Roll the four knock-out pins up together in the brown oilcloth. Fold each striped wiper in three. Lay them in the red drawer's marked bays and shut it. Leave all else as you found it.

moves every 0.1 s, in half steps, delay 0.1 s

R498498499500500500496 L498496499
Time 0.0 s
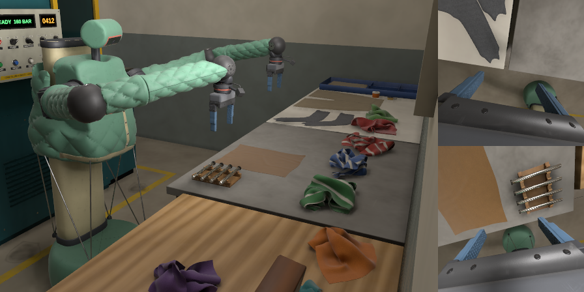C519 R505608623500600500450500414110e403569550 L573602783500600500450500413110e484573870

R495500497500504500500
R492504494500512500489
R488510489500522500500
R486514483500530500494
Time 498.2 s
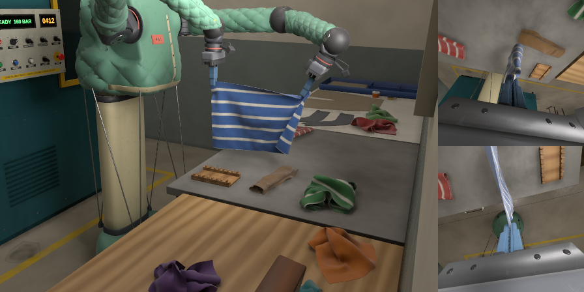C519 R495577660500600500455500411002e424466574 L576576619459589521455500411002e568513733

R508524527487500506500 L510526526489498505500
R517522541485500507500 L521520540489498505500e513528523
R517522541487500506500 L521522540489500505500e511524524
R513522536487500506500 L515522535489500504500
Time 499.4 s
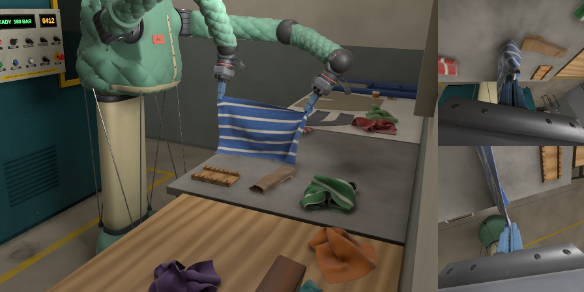C519 R503595677487596474457471415002e468467597 L585595636449586501456476413002e579527756

R516540539487500506500 L518538538487500504500
R517540541487500506500 L518540538487500506500
R517540541487500506500 L519542540489500505500
R514538540487500506500 L518538536489500505500
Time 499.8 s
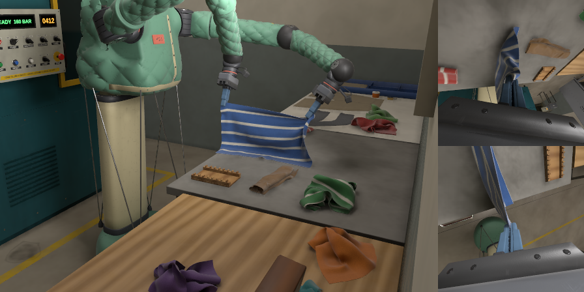C519 R507603685482592466458461418002e485473610 L588603644446584494458467416002e581533767

R514540540487500506500 L516538537489500504500e501540518
R516540537487500506500e560540567 L516538537489500504500e498538521
R516540537487500506500 L515538535489500504500e498540520
R514540538489500505500 L517540535491500505500e495544512
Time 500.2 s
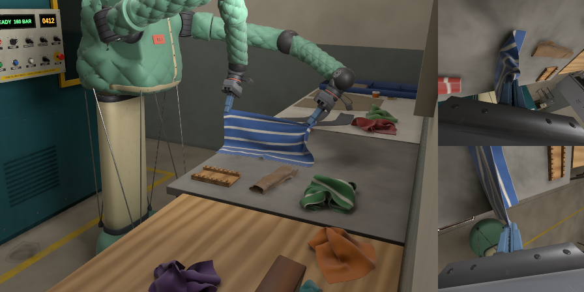C519 R511613694478587456460451422002e500481627 L593613653443581487459458419002e582541777

R513542536491500505500 L517542535491500505500e494542514
R517542535491500505500 L517540535492500502500
R515542535491500505500 L517540535492498502500
R515542535490500503500 L515540535492500502500
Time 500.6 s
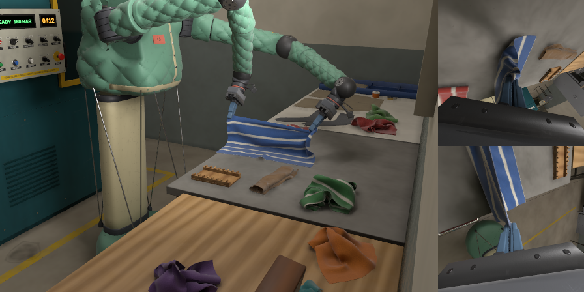C519 R515622701474583451462444426002e509490638 L597622660440578483461452422002e582547784

R513542536490500503500 L518542536492500502500
R515542535491500505500e528584529 L518542536492500502500
R515542535491500505500e522596518 L514540533493500504500
R514542533493500504500e518600517 L516540533493500504500
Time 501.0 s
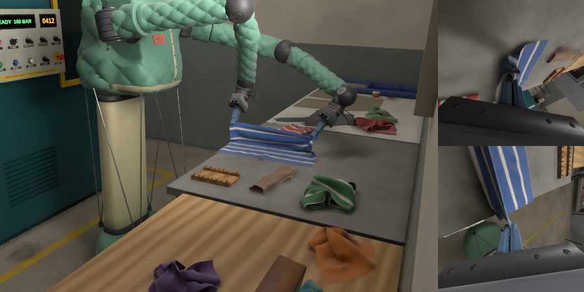C519 R518630707472579446464439429002e514499645 L600630667438576479461448424002e581552788

R515540535492500502500e515594521 L517538535492500502500e492532502
R514532531494500502500e513574521 L514530533494498502500
R510524526494500502500e510552526 L513520527496498501500
R510518524e507554517 L512518526496500501500
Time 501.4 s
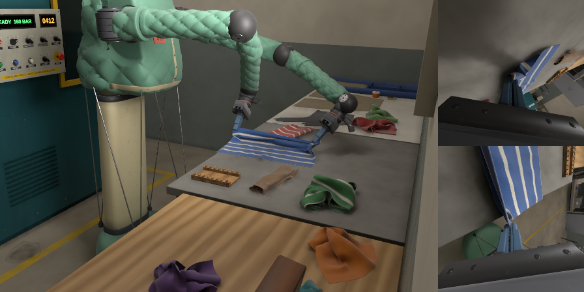C519 R522638713470576442466435432002e517516649 L604638674436573476463444426002e580557793

R508518525496500501500e501568504 L512518526
R508510519e499552504 L512508517
R504510511498500501500e502532512 L504508511498500499500e495514483
R500504506e504514511
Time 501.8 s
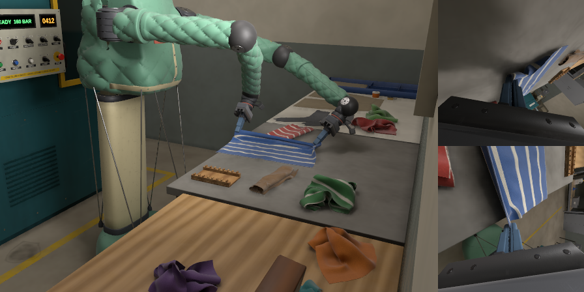C519 R524641718469574441466433434002e518526651 L606641678436572475464442427002e580559795

Re502512506 L499502504
hold
hold
hold
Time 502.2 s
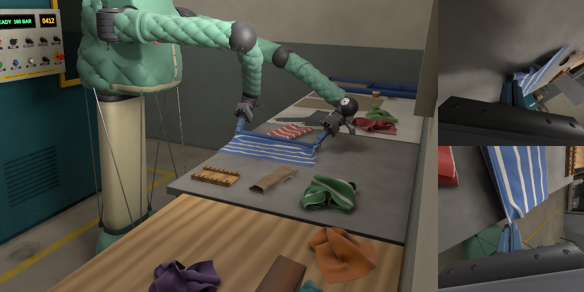C519 R524642718470574440466433434002e518526652 L607642679436572474463442428002e580560797

hold
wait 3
R499498504 L501494504
R500498508 L504494511
R500498515 L508496519
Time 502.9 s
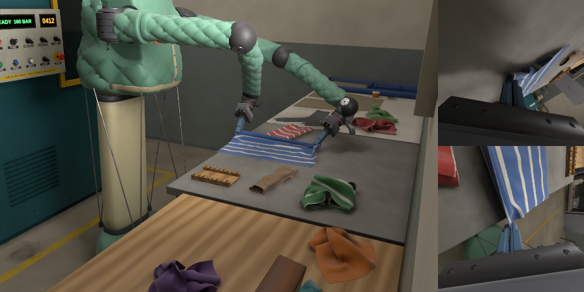C519 R525642719470574440466433434002e518527653 L607642680436572474463442428002e580560797

R501496518 L510496524
R504496520 L512496526
R504496520 L513494527
R501498518 L512494526
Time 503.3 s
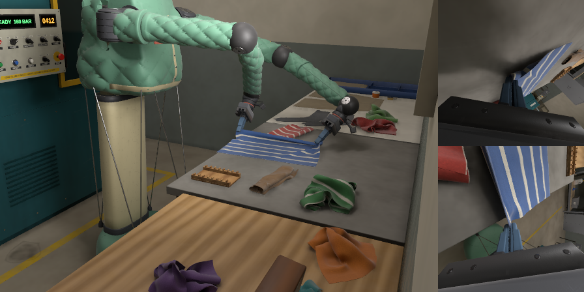C519 R526642723470574440466433434002e519528656 L610642685436572474463442428002e580560801

R501498518 L511494524
R500498515 L510496518
R501496510 L506496513
hold
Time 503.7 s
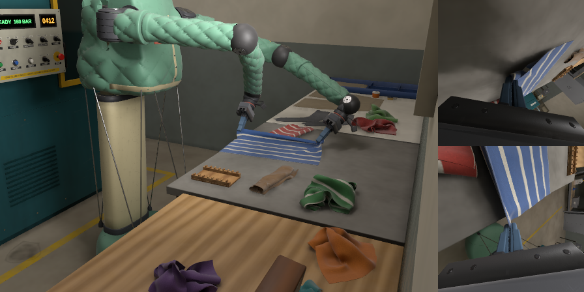C519 R527642725470574440466433434002e520529658 L612642689436572474463442428002e580560803

L501496502
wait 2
R498496499 L496496499
hold
L498496501
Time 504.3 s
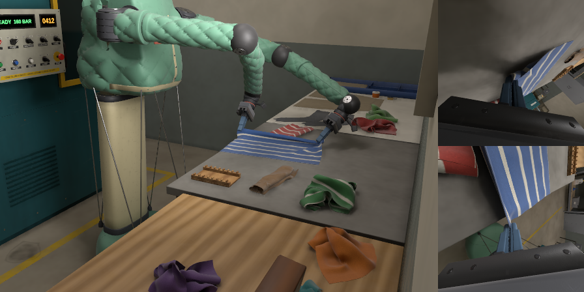C519 R527642726470574440466433434002e520529658 L612642689436572474463442428002e579560804

R496498501
R496498501500500500510 L498496501500500500510
R496498499500500500507 L498496499500500500507
hold
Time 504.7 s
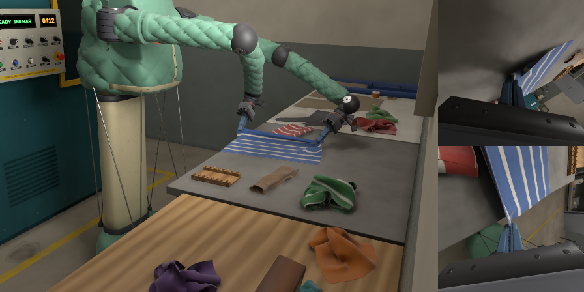C519 R527642726470574440466433434002e520529658 L612642690436572474463442428004e579560804

hold
L498496501500500500497
R498498501500500500497
L496498501500500500507
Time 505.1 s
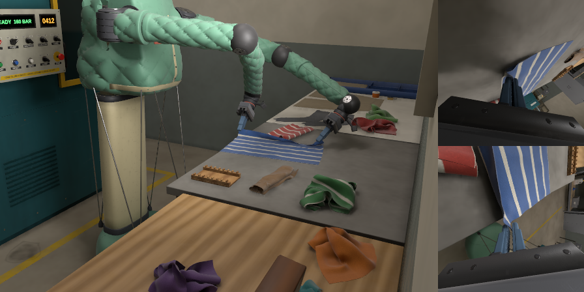C519 R527642726470574440466433434002e520529658 L612641689436572474464441428002e579560804

R498496499500500500507 L496498499
R498496499
L498496499500500500497
hold
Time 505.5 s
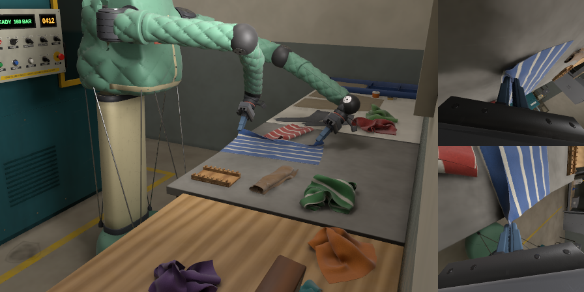C519 R527642726469574440466433434008e520529658 L612642689436572474464441428008e579560804

R498498501499500498497
L498496501499500498509
hold
R498496499500500500507
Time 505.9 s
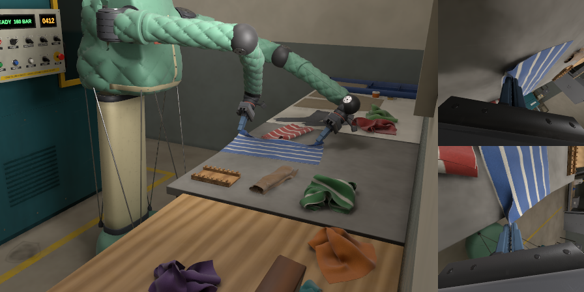C519 R527642726470574440466433434002e520529658 L612642690436572474463441428002e579560804

hold
hold
hold
R498498499500500500506 L496496499502500499507
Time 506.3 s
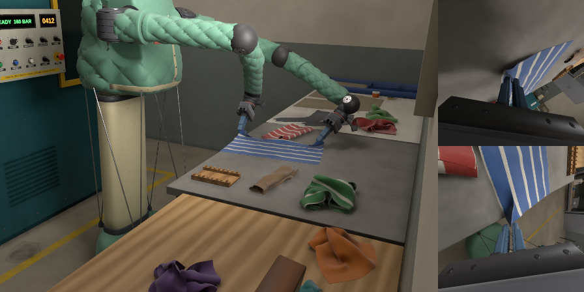C519 R527642726470574440466433434008e520529658 L612642690436572474463441428007e579560804

hold
L498496499500500500500
hold
hold
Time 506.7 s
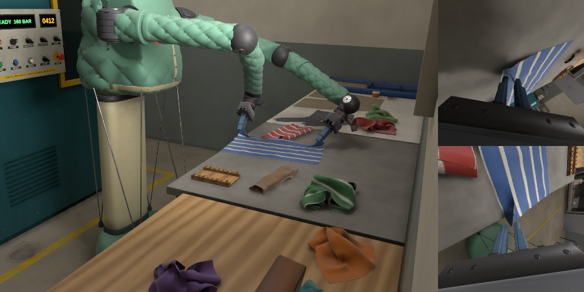C519 R527642726470574440466433434014e520529658 L612642689436572474463442428014e579560804

hold
hold
L496496499
R495496497 L495494497
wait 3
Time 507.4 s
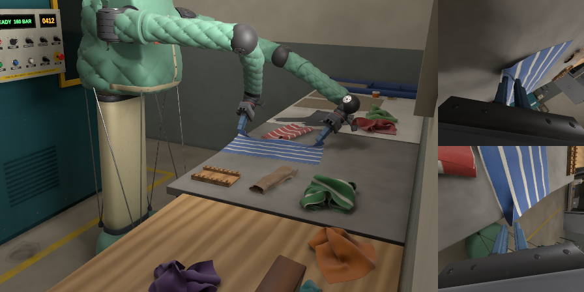C519 R527642725470574440466433434014e520529658 L612641689436572474463441428014e579560804

R500494506 L503492503
R502488514 L511488507
R506482519 L518480511
R509476522500500500503 L519476515500500500503
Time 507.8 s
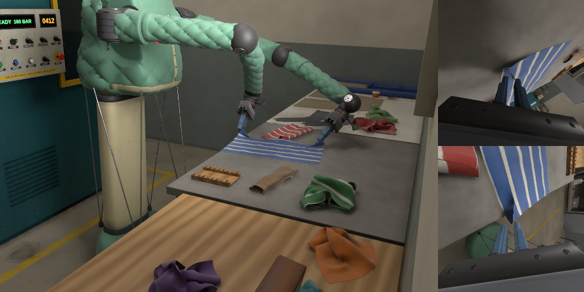C519 R528640728470574440466433434014e520528659 L614640690436572474463441428014e580559804

R509472522 L519474515
R508470520500500500505 L519472513500500500505
R506470519 L517468509
R505470515 L517466507
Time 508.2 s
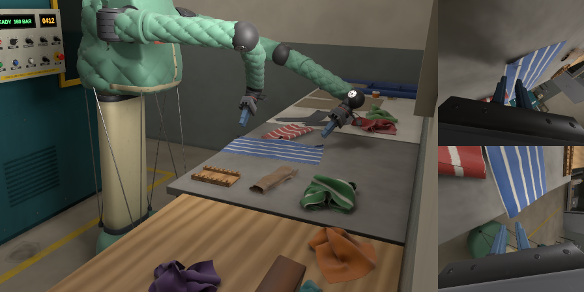C519 R530635732469574440466433434019e521526662 L619635693436572474464441428019e580557805

R505468515 L517468507e503492476
R505468515500500500503 L517468509502500499503e503490476
R502476512 L511474507e503494476
R500484506 L506482505500500500500
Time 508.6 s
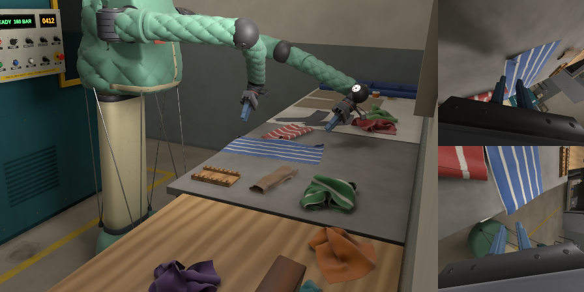C519 R531630735469574440466433434022e521524663 L622629695436572474463442427022e581554805

R499490502 L502490501
R498494501
R498496501
L496496499
hold
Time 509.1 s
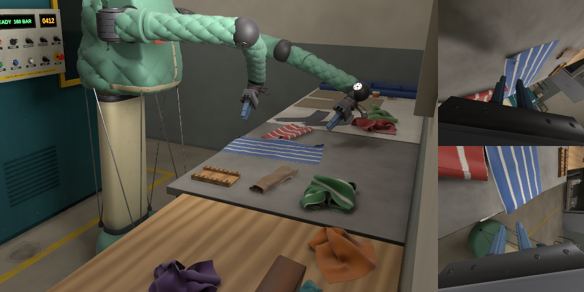C519 R532628736469574440466433434022e521523664 L623628695436572474464441428022e581553805

hold
R493496490504496499500 L489496504500506494500
R490496480508490500503 L481494508500512485500
R485496471511486501500e493490463 L474492510499520477500
R481496466513484502500e490492455 L469490514500526473500
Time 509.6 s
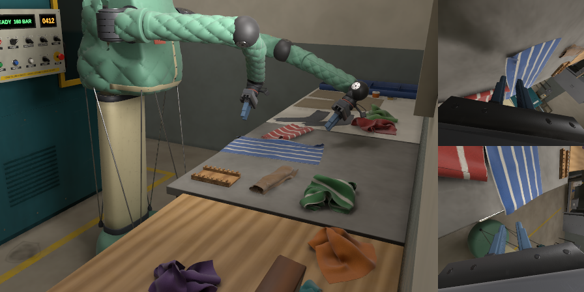C519 R531628734471576441469435431022e521522661 L622628696438575476458443429022e581552807

R478496463513482502500 L464488513501528470500
R479496460515482502500 L467490514501528470500
R480496462516480504500 L467492514500528473500
R480494462516480504500 L466490513500528473500
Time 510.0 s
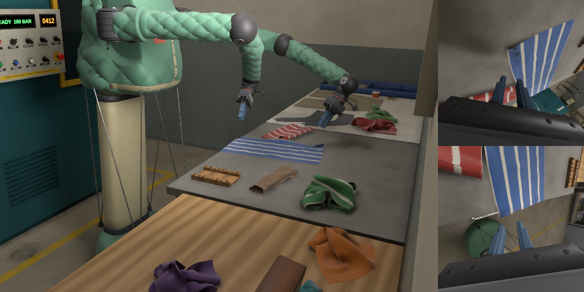C519 R527628727478581446479441422025e518519651 L615627699451586487435454440022e582546813

R480494462513482502503 L467490514501526470500
R479494460513482502500e478492448 L466488513501528470500
R478496463515482502500e477490446 L468486512499528471500e503478510
R478494463515482502500 L466490513499528471500
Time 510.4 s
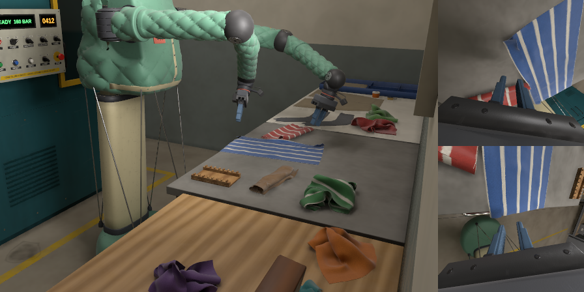C519 R524627719483586451491450414028e513516639 L609625702468595495416470454022e582541819

R480492462515482502500 L469484509499526471500
R478498463513482502500 L466494513502526472500
R478498463513480502500 L468490512502528472500
R481498464511480501503 L466490511500530473500
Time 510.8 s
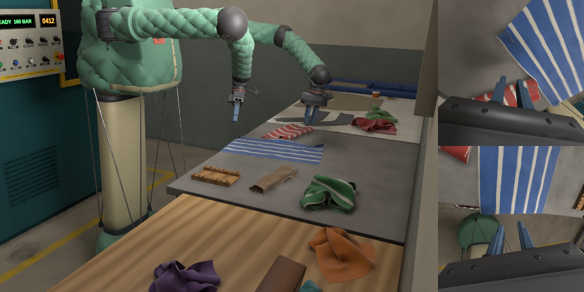C519 R519627710488591460505460408028e505513624 L602624705491600500404491474022e582535825

R482500464506478498500 L466492511500534479500
R482502464501474496500 L466494511499536484500e499494504
R483504465498472494500 L468494510500538487500e499494504
R485504465496472493500 L466496511500538487500e499494504
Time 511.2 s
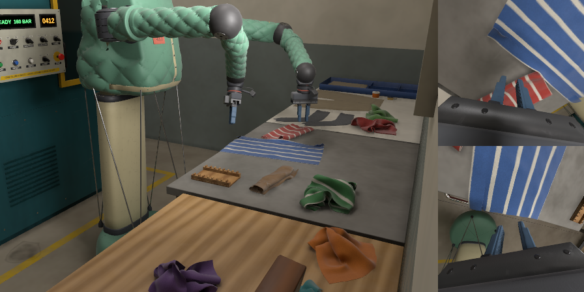C519 R516628703497592462521463409031e501510618 L596623707505600499400505498022e581532828

R487504464495472491500 L465498509502538487500
R485504465495472491500 L465498509500538487500
R485504465496474493500 L464496507500538487500
R484506467496474493500e490482486 L465496509501538489500
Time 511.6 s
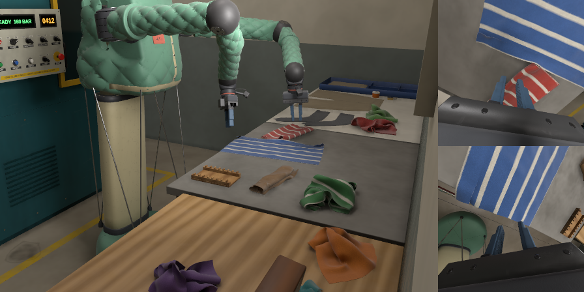C519 R514629696508591460534459415031e500508616 L590623708513599498403513523022e581531830

R486506467496472493500 L464496507503538489500
R485504465496472493500 L465498509500538487500
R486504467496474493500e473514460 L465498509500538487500
R484504467496474493500e463534447 L464496507500538487500e497494509
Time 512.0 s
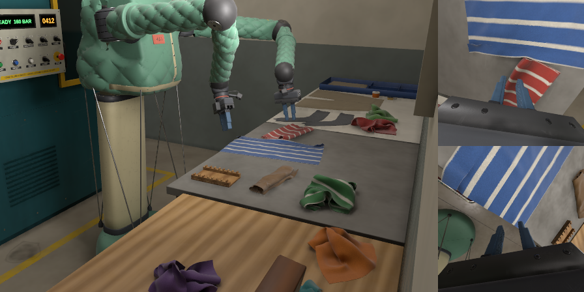C519 R511630689522589460549455426031e496505611 L582623711521597493417522551022e580530835

R483508465496472493500e456544438 L464496505500538487500e499490502
R485506465497472490500e451542438 L462498505500538487500e499494504
R487510471497472490500e450546440 L464500507500538487500e497502511
R488512474496474493500e449550444 L464500507502538487500
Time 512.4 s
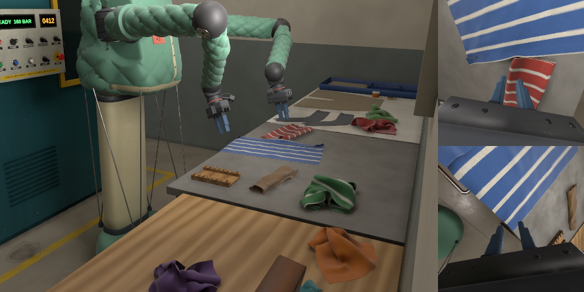C519 R509632683533587463559451436031e489511601 L576623712526596487433528569022e579528836

R490510482496480493500e460542460 L468498506503536482500
R494506487496486495500e470530470 L472500504506532479500
R498504492496490495500e476528476 L474502504507530477500
R498504494498492494500e479526479 L475500501506530479500e502506487
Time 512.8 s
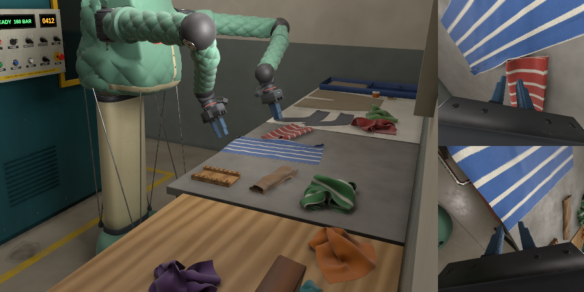C519 R507634678542584466566446448031e479521592 L569623713535592482460533585022e579528837

L482502501504520486500e503504489
hold
hold
hold
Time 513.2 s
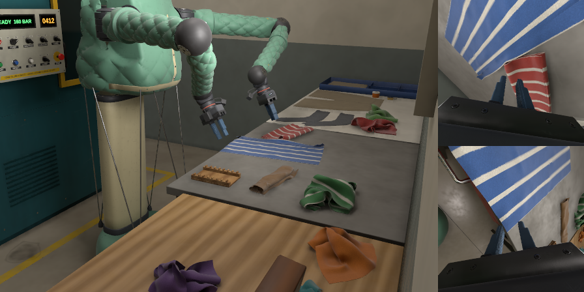C519 R507635678545583467566444450031e478523590 L567624713541589479473533590022e579528836

R497500497499496498500e489510491 L487498500503512491500e504502493
R496504495497494497500e480522483 L479502500507526481500e505502484
R493506492497492497500e475528480 L473502500507532477500
R496504493496492495500e477524480 L473500500507530477500
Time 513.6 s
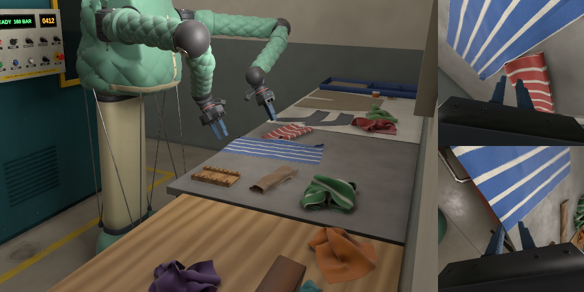C519 R507636677547582467567443452031e475526588 L565624714545586477486533594022e580528835

R496508495498492494500e476528482 L471504501507532475500
R497506497498492494500e476526482 L471502501507532475500
R498506494496492495500e473528481 L471504503507532477500
R496506495496492495500e474528483 L473502500507532477500
